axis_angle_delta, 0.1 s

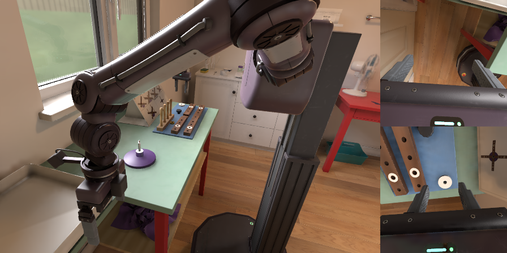R 466 -586 128, 0 0 -100, 99 -15 0, 54. L 423 462 156, 0 0 -100, 0 -100 0, 110. Base. Camera 212 782 568, 11 -89 -45, -98 -16 7

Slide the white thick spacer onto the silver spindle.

right position: -0.2 -2.7 -2.7; rotation: 0.00 -0.07 1.00 3.0; gripper: 5.7
left position: 0.0 0.0 0.0; rotation: -0.58 0.79 0.20 0.1
base: 0.0 0.0 0.0
